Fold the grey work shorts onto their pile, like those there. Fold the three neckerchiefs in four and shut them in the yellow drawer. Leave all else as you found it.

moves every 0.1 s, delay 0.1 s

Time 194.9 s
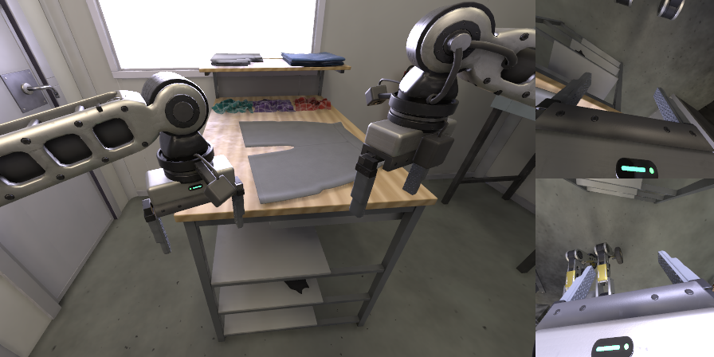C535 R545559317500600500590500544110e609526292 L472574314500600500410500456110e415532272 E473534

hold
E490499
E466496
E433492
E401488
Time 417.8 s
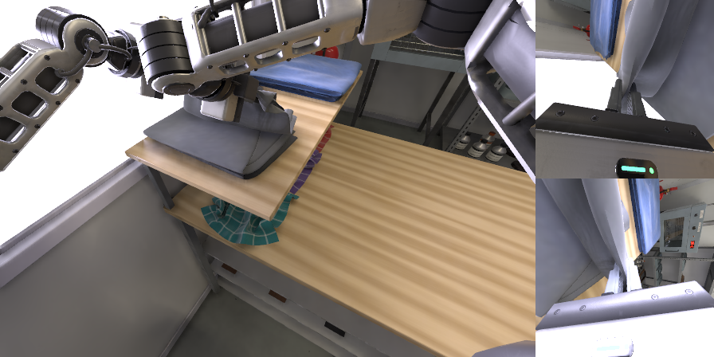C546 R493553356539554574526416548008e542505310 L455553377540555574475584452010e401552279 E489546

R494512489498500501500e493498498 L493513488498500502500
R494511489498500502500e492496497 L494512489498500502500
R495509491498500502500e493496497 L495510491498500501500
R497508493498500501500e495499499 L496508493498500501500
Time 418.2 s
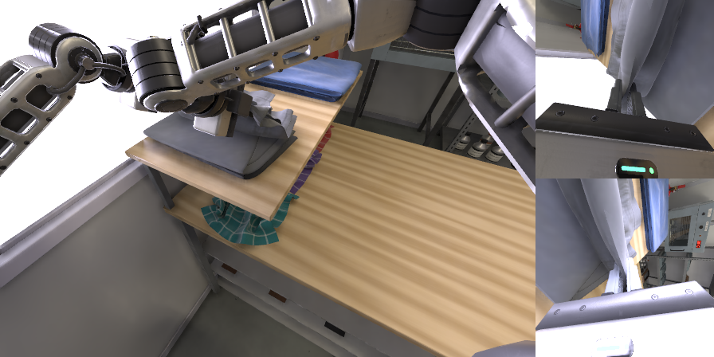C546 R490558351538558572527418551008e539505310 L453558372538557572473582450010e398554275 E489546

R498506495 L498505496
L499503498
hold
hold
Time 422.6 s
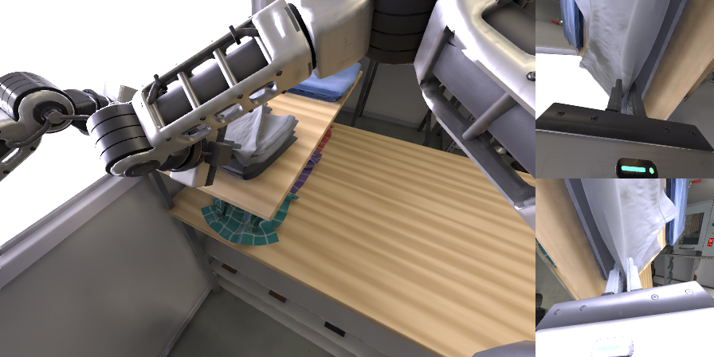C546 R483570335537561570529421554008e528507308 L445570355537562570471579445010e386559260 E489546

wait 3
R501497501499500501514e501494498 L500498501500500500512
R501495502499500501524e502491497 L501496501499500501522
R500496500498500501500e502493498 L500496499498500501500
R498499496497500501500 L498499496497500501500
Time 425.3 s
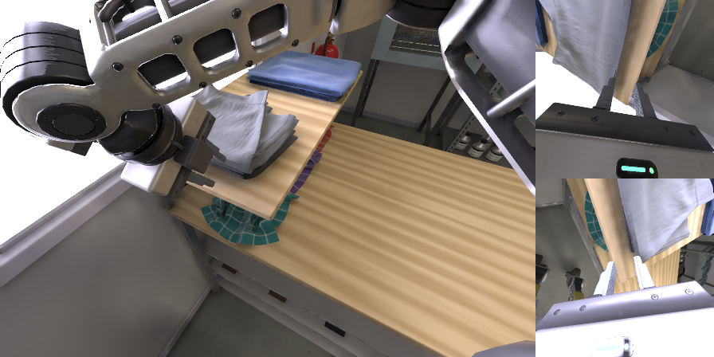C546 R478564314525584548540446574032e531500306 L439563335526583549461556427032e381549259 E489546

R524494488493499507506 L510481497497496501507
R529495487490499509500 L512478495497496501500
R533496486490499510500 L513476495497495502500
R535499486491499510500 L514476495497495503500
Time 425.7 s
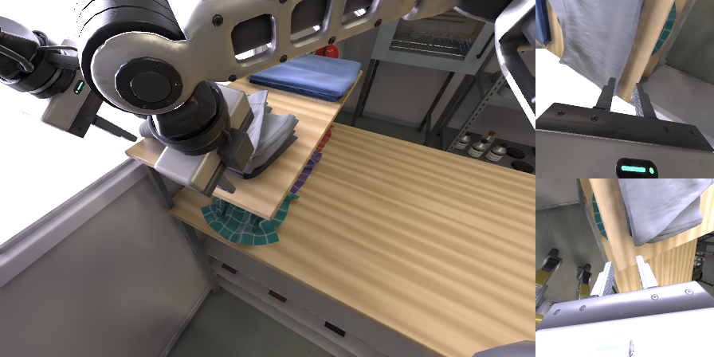C546 R488561309514591539544460580039e546499309 L443554333522585547465552422039e384544265 E489546

R537502488493499509500 L514478495497496503500
R541506490494499509500 L514480495497497503500
R543509492494498508500e564515487 L514480495498497503500e512479514
R544511495494498508500 L514480495498496503500e510473512
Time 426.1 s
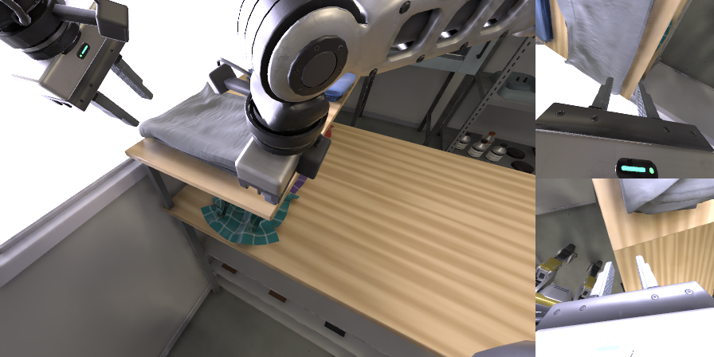C546 R505563304499596530547474584039e571504308 L449545331515588545467547418039e390537273 E489546

R541513497495499508500 L513482495498496503500e508471508
R536515500495499508500 L513485496498497503500e509472507
R529517502495499508500 L512487496498497503500e510473506
R519519506497499508500 L511490497498497503500e511477506
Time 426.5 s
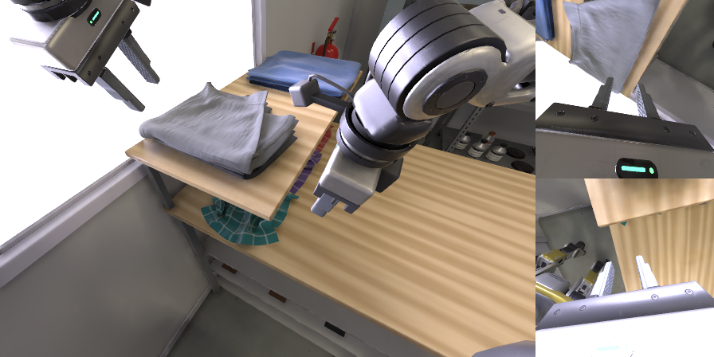C546 R521569303487597522548487587039e598514297 L455538329509590543469543415039e394526277 E489546

R511522509499500508500 L511492497498498503500e510481505
R507527510500500508500 L510493497498498502500e509484504
R506533510501499508500 L509494498498498502500e509487504
R505539510501499508500 L509495498e508488503
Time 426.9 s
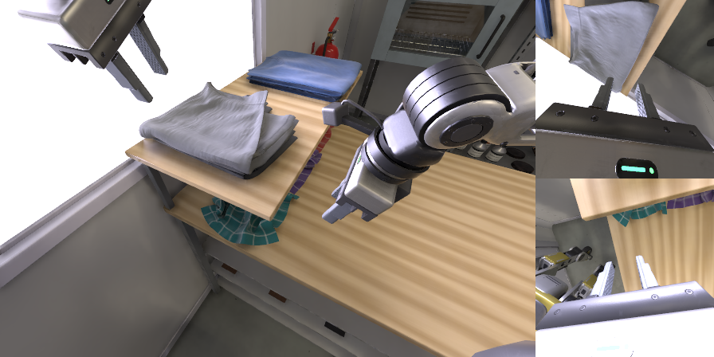C546 R526579306475595520548494588039e611524286 L459534328504591540471540413039e398517279 E489546

R504542510501500509500 L509496498499499502500e509487503
R503542509501500509500 L508497498498498502500e508487502
R502541507502499508500 L507498499498498502500e508488502
R500539506502499507500 L506498500498498502500e507489501
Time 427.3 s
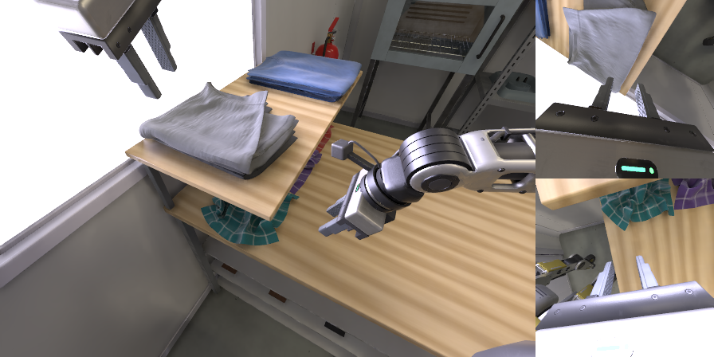C546 R528597310463590521548499588039e616532280 L463533327500592538472537411039e402512280 E489546

R497537507502500507500 L505500499e507490501
R491535509503500506500 L505500499498498501500e506490500
R486534510503500505500 L505500499498498502500e507489500
R483530510502500505500 L504500500498498502500e506491500
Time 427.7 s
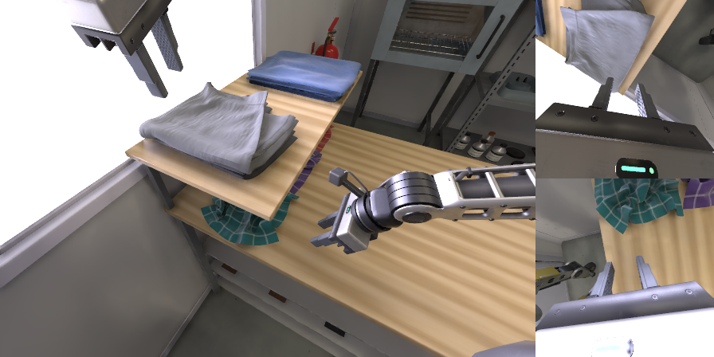C546 R525613314454586524547500588039e615537280 L465532327496593535474533410039e405507280 E489546

R483526510502500504500 L503500500e504492499
R486519508502500503500 L502500500499499501500e503492498
R490512505 Le502493498
R495506503501501501500
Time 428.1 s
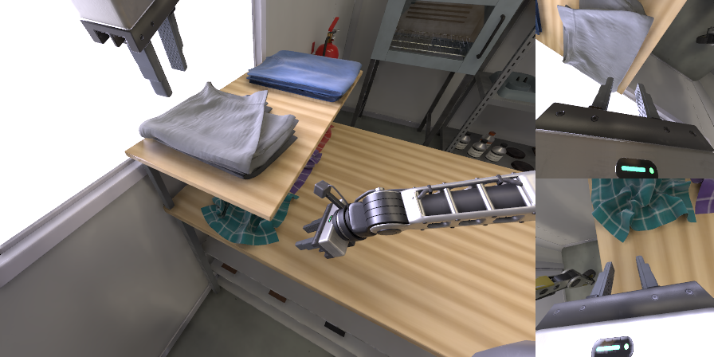C546 R518624317450582526547500588039e608545288 L466532327494594534474531408039e407503280 E489546

hold
hold
hold
R492502504
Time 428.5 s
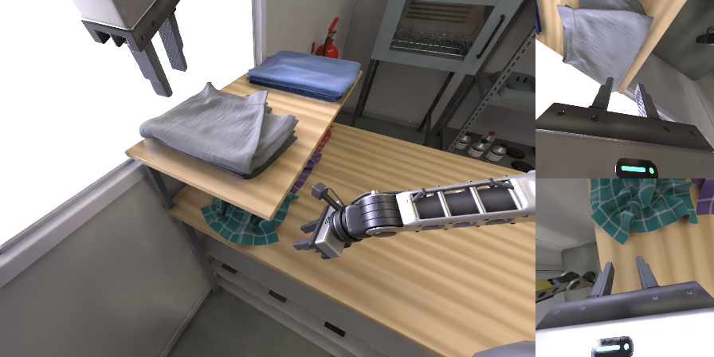C546 R518624318450582527547500588039e608546288 L466532326494594534474531408039e407503280 E489546

R483506508
R475511512
R471516514
R470521514
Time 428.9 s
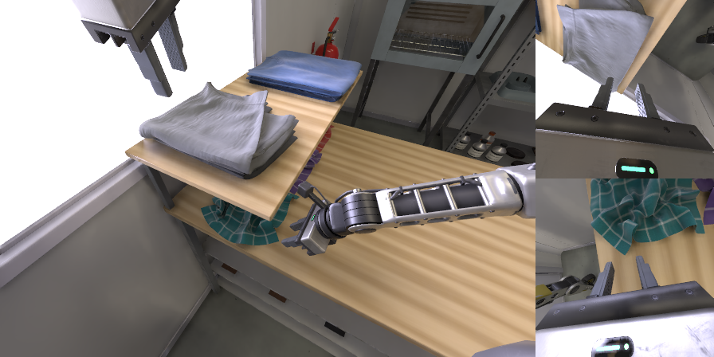C546 R508629323450582527547500588039e599551295 L466532326494594534474531408039e407503279 E489546

R473524513
R480521511
R487517507
R494510504
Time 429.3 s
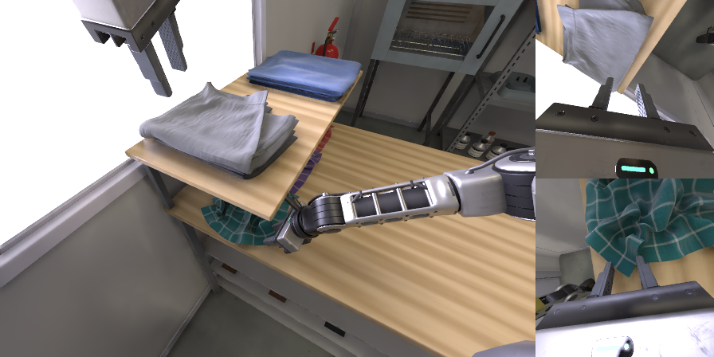C546 R500637327450582527547500588039e591557299 L466532326494594534474531408039e407503279 E489546

hold
hold
hold
R501502500500500499495
R501501500500500499490
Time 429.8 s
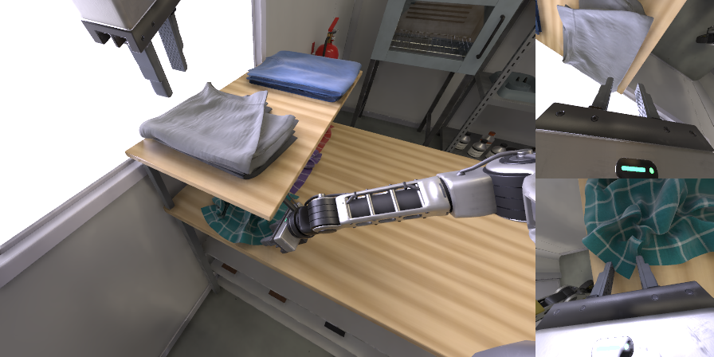C546 R499638328449582527547500588039e589558300 L466532327494594534474531409039e407503280 E489546

hold
R501501500500500500497
hold
hold
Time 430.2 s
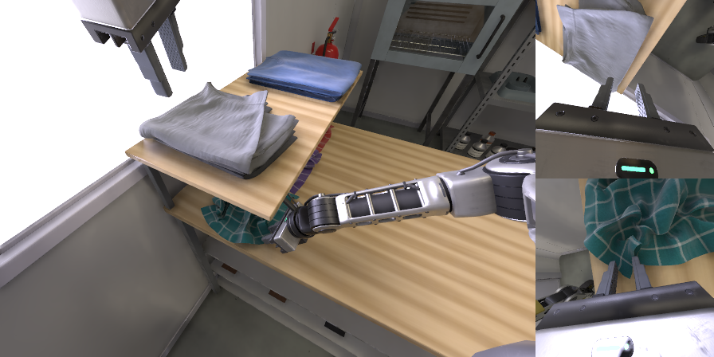C546 R499638328449582527547500588027e589558300 L466532326494594534474531408039e407503280 E489546

R501501500500500499496
hold
hold
R501501500500500500494
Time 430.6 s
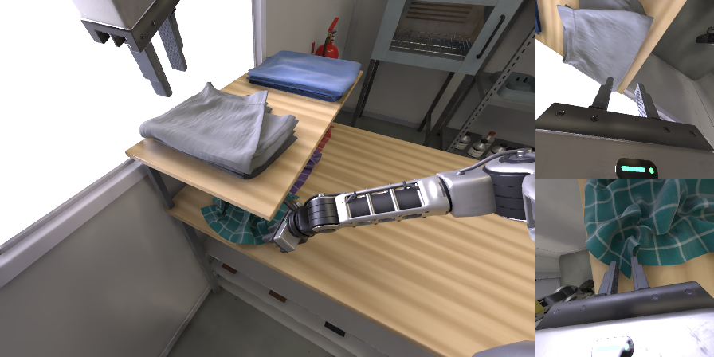C546 R499638328449582527547500588023e589558300 L466532327494594534474531409039e407503280 E489546

hold
hold
R501501500500500500494
hold
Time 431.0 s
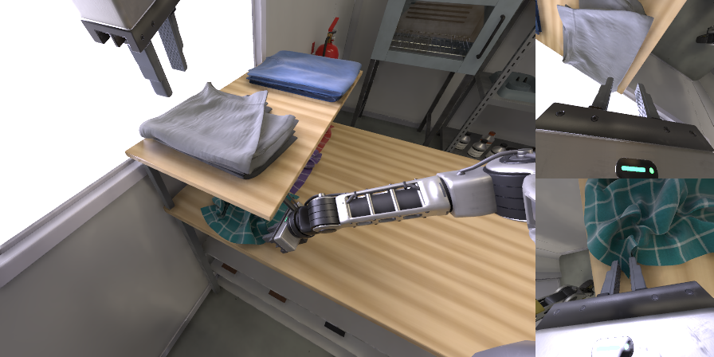C546 R499638328449582527547500588011e589558300 L466532327494594534474531409039e407503280 E489546

hold
R501501500500500499497
R501501500500500499497
R501501500500500500497
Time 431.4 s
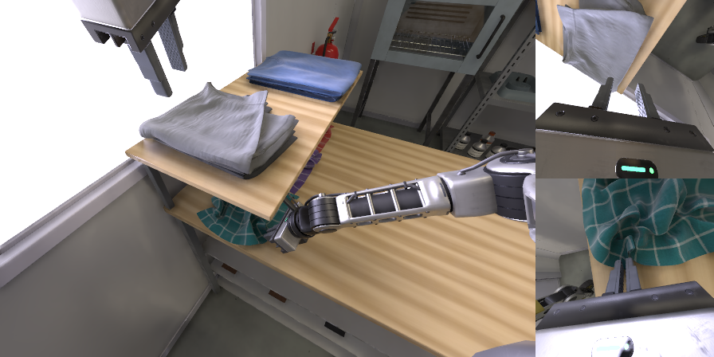C546 R499638328449582527547500588007e589558300 L466532327494594534474531409039e407503280 E489546

hold
R501501499500500500506
hold
R500501500500500499495
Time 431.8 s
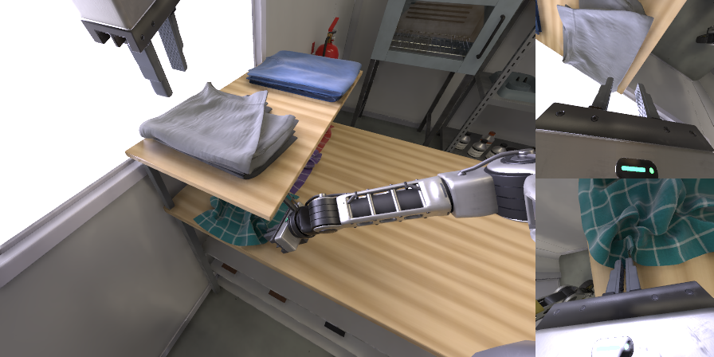C546 R499638328449582527547500588006e589558300 L466532326494594534474531409039e407503280 E489546

R500501500
hold
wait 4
R507493496
R515487492
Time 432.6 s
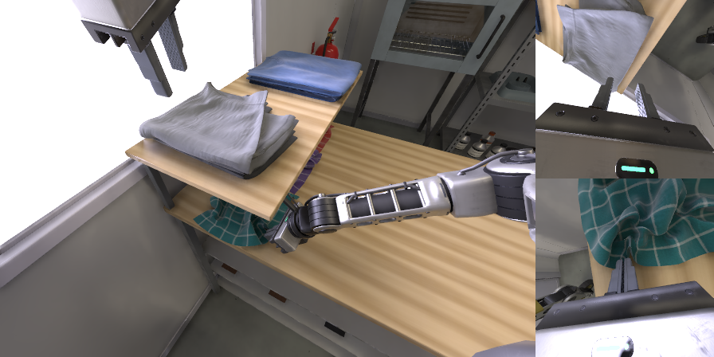C546 R499638328449582527547500588002e589558300 L466532326494594534474531409039e407503280 E489546

R520487491
R523493491
R526497491
R527498491e521487487
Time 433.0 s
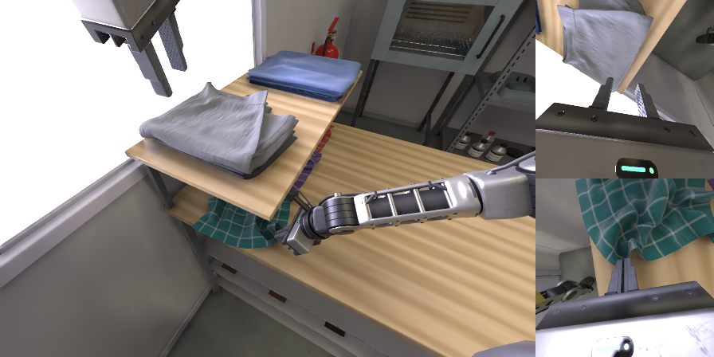C546 R507633324450582527547499588002e597554296 L466532326494594534474531409039e407503280 E489546

R517499494e513491492
hold
R500501500
hold
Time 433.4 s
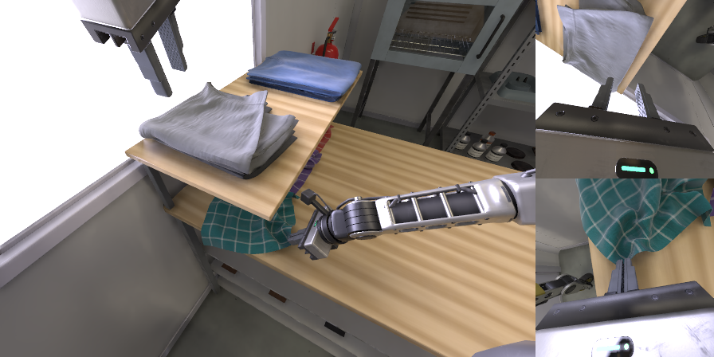C546 R514633321449582527547500588002e602551292 L466532326494594534474531409039e407503280 E489546

hold
hold
hold
hold
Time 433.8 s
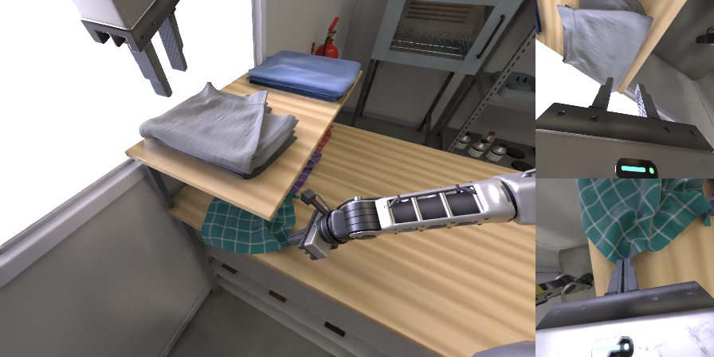C546 R514633321450582527547500588002e602551292 L466532326494594534474531408039e407503280 E489546

B500500498
B500500490
B500500478
R501500500 L501500500 B500500465
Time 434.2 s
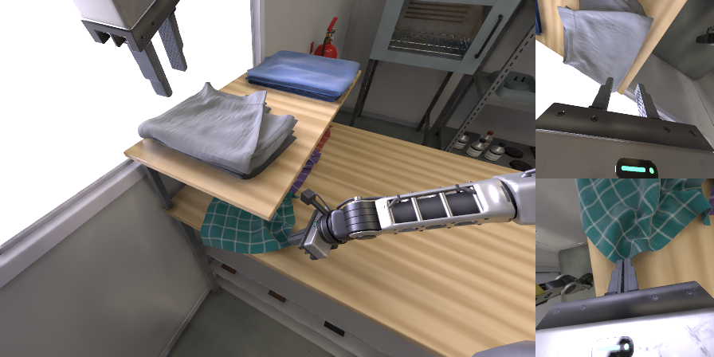C546 R514633321450582527547500588002e603551292 L466532327494594534474531409039e407503280 E489546

B500500455
L501500500 B500500445
R501500500 L501500500 B500500437
B500500430
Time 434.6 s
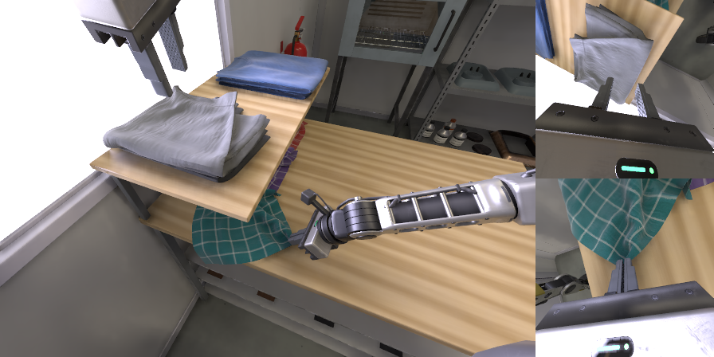C546 R514633321450582527547500588002e603551292 L466532326494594534474531408039e407503280 E489546

L501500500 B500500426
B500500422
R500500500500501500500 B500500421
B500500421
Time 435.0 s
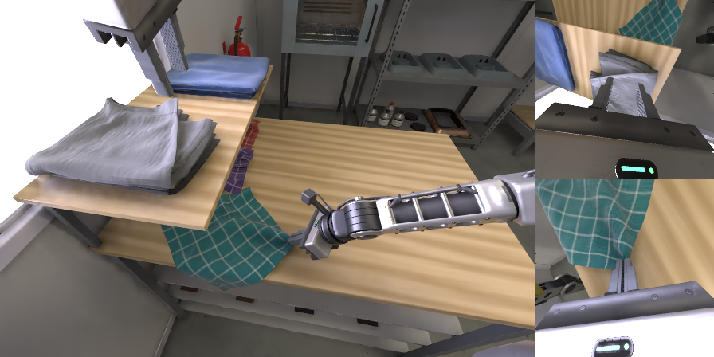C546 R514633321450582527547500588002e603551292 L467533327494594534474531408039e407503280 E489546

B500500423
L500500500 B500500427
B500500434
B500500441
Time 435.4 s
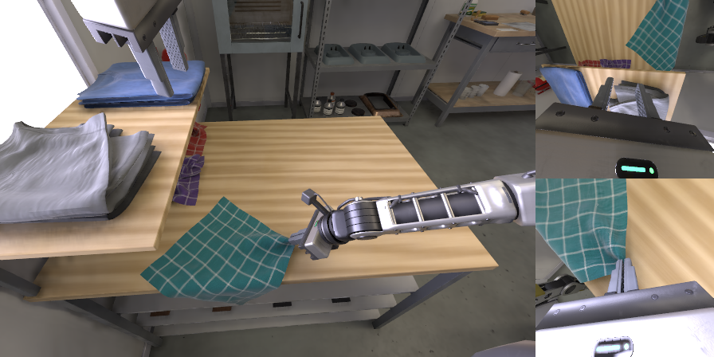C546 R514633321450582527548500588002e603551292 L467533327494594534474531408039e407503280 E489546

B500500450
B500500460
R499500500 L499500500 B500500471
B500500483
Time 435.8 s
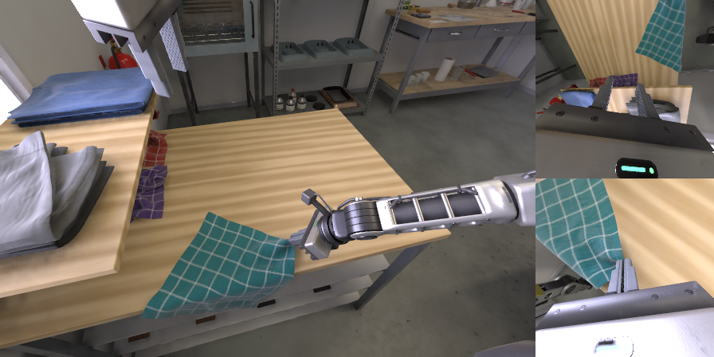C546 R514633321450582527548500588002e603551292 L467533327494594534474531408039e407503280 E489546

R499500500500499500500 L498500500
R499500500
hold
hold
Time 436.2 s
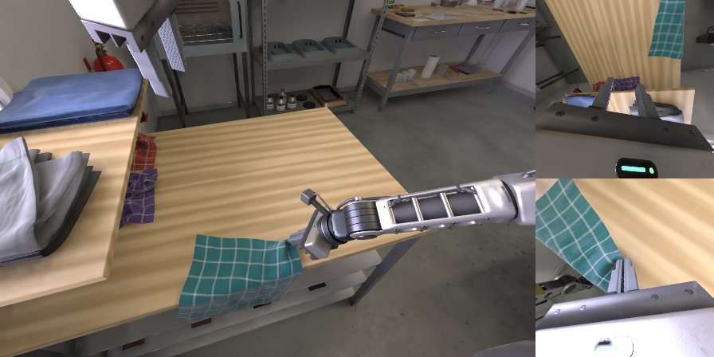C546 R514633321449582527547500588002e603551292 L466532327494594534474531408039e407503280 E489546

hold
hold
hold
hold
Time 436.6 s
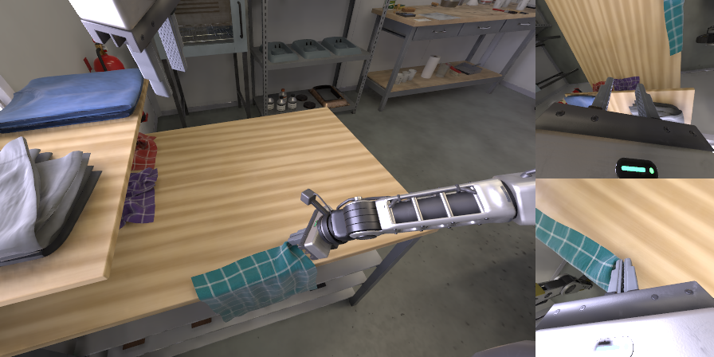C546 R514633321449582527547500588002e602551292 L466533327494594534474531409039e407503280 E489546

hold
hold
hold
hold
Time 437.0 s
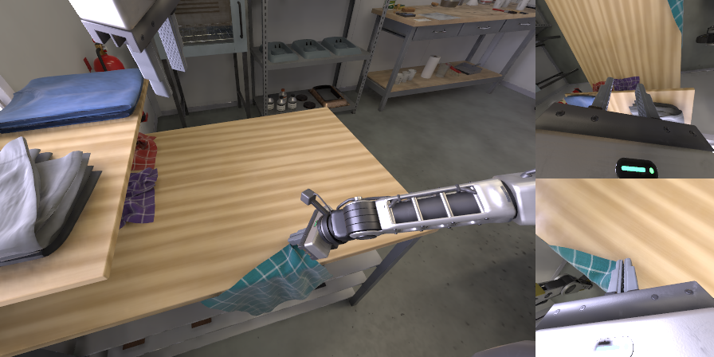C546 R514633321449582527547500588002e602551292 L466533327494594534474531408039e407503280 E489546

hold
hold
hold
hold
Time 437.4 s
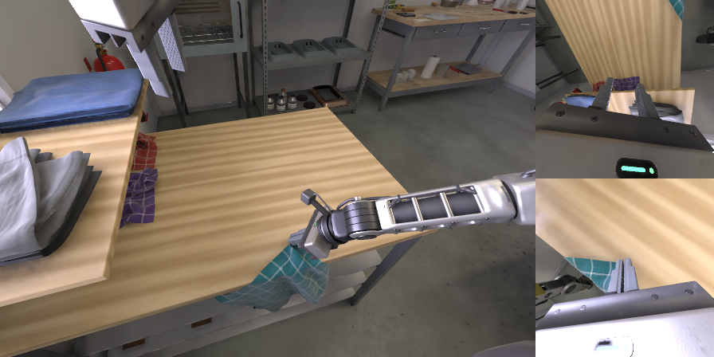C546 R514633321449582527547500588002e602551292 L466533327494594534474531408039e407503280 E489546

hold
hold
hold
hold
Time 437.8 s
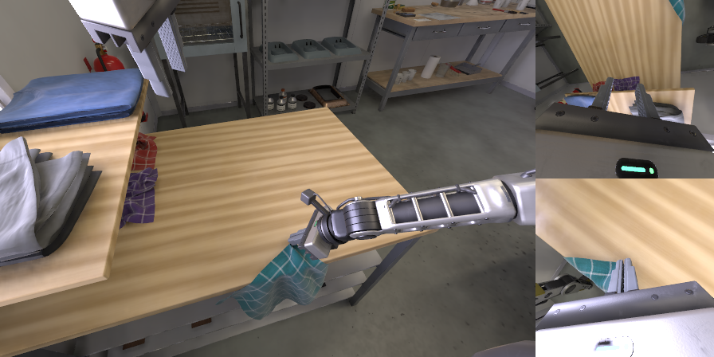C546 R514633321449582527547500588002e602551292 L466533327494594534474531409039e407503280 E489546

hold
hold
hold
hold
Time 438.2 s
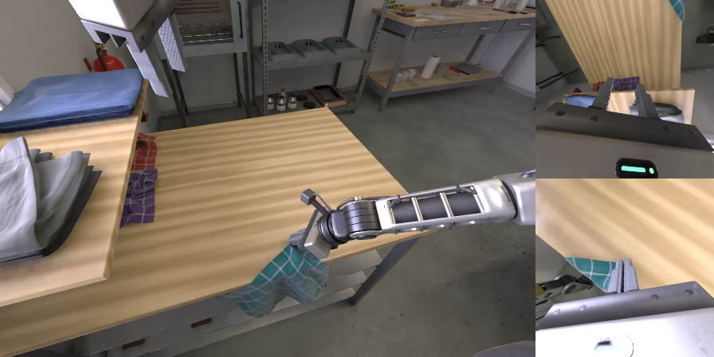C546 R514633321449582527547500588002e602551292 L466533327494594534474531409039e407503280 E489546

hold
hold
hold
hold
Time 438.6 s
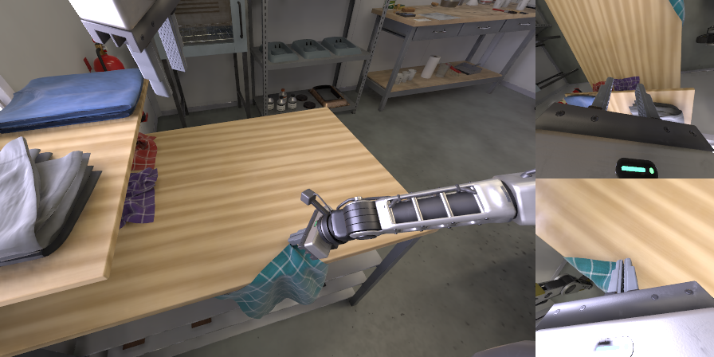C546 R514633321449582527547500588002e602551292 L466533327494594534474531409039e407503280 E489546

hold
hold
hold
hold
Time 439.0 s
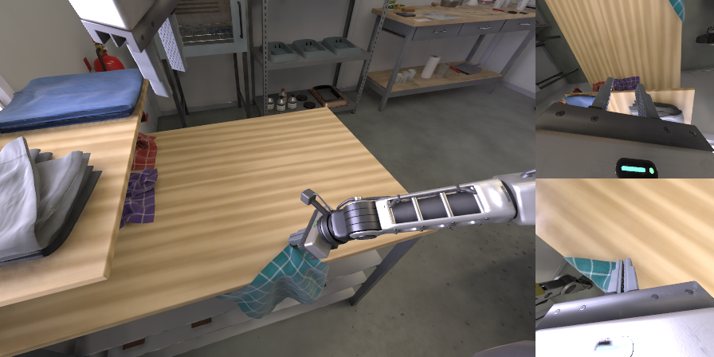C546 R514633321449582527547500588002e602551292 L466533327494594534474531409039e407503280 E489546

hold
hold
hold
hold
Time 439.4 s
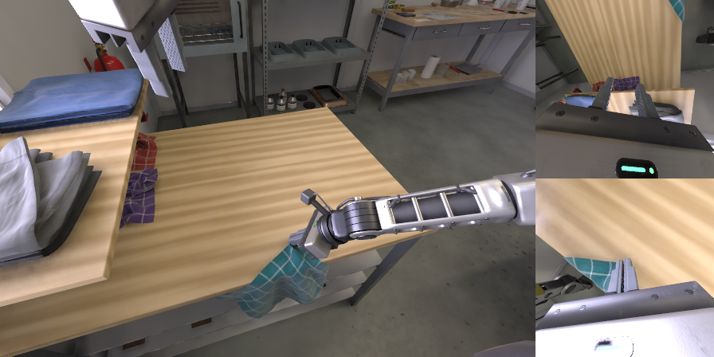C546 R514633321449582527547500588002e602551292 L466533327494594534474531409039e407503280 E489546

hold
hold
hold
hold
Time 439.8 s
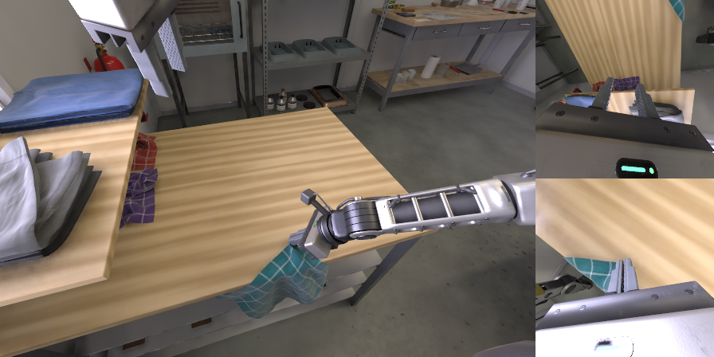C546 R514633321449582527547500588002e602551292 L466533327494594534474531409039e407503280 E489546

hold
R501499501
R504491505501503501500
R508481509501507502500
R513470515502510502500
R517462520503513503500
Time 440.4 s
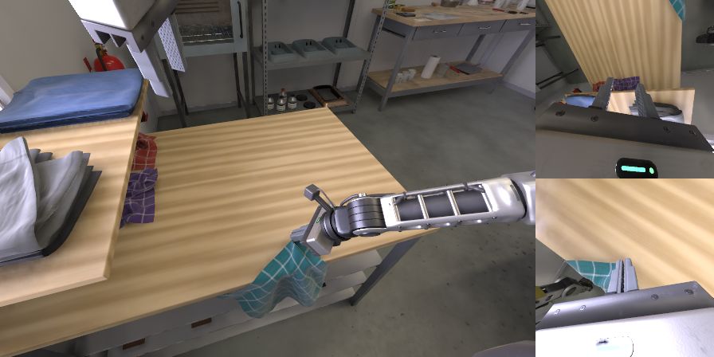C546 R516629323450581530551500586002e605550290 L466533327494594534474531408039e407503280 E489546

R519458522503515504500
R520457522503515504500
R520457523504514503500
R520457523504514503500
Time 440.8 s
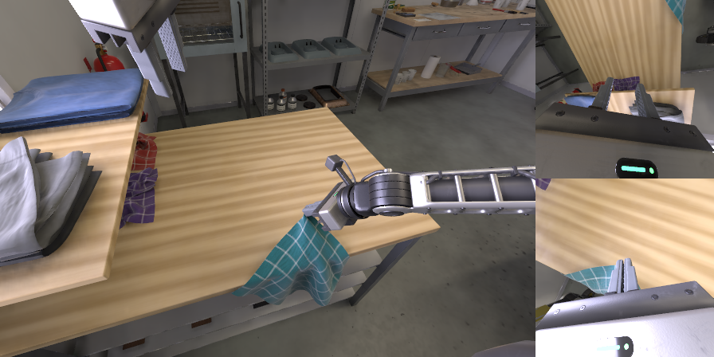C546 R524612332453577543567499574002e612543283 L466533327494594534474531409039e407503280 E489546

R519457522503515504500
R519459521503515504500
R516466518503512503500
R511476513502508502500
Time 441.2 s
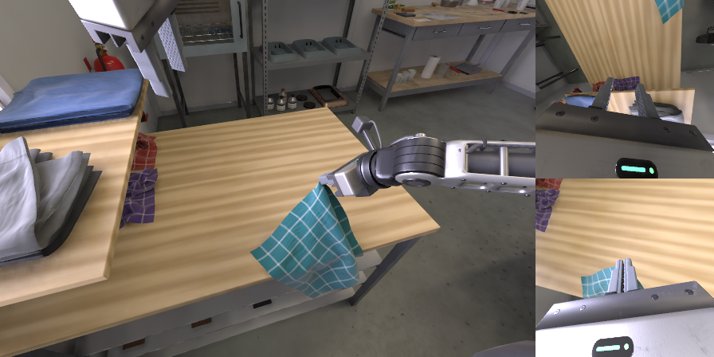C546 R533592342461572558583500556002e617537277 L466533327494594534474531408039e407503280 E489546

R506487507501504501500
hold
hold
hold
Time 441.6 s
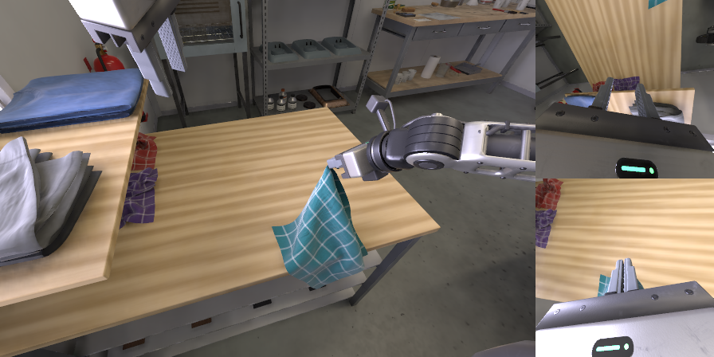C546 R535587345463571560586500552002e617536276 L466533327494594534474531408039e407503280 E489546

hold
hold
hold
hold
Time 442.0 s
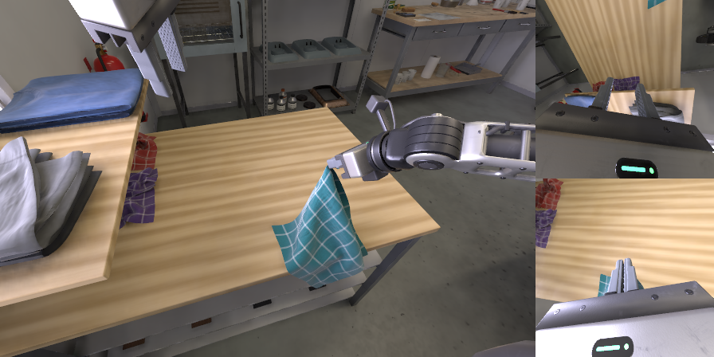C546 R535587345463571561586500552002e617536276 L466533327494594534474531409039e407503280 E489546

hold
hold
hold
hold
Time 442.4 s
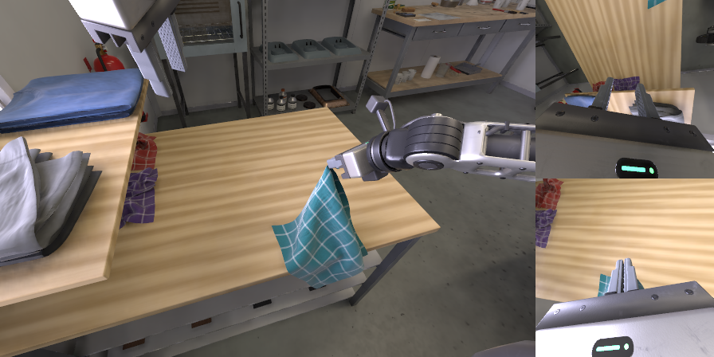C546 R535587345463571560586500552002e617536276 L466533327494594534474531409039e407503280 E489546

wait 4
Re499507499
Re499512498
Re500512497
Re501512496
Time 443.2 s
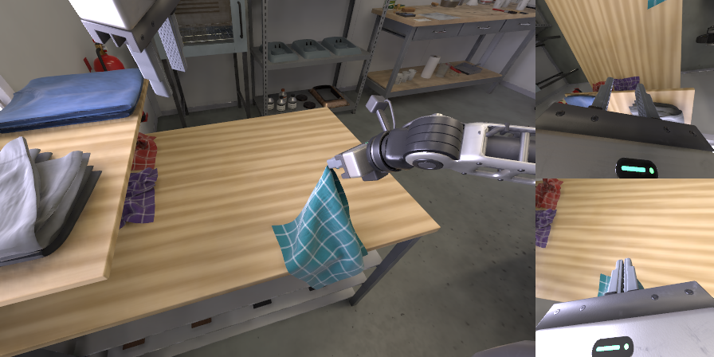C546 R535587345463571560586500552002e617538276 L466532327494594534474531408039e407503280 E489546

Re499513497
Re499514497
Re498515497
Re497516497
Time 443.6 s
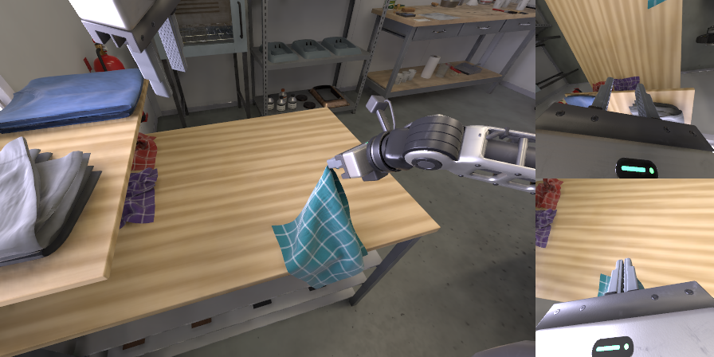C546 R535587345463571560586500552002e617544274 L466533327494594534474531408039e407503280 E489546

Re497518496
Re496519496
Re495520496
Re494522495
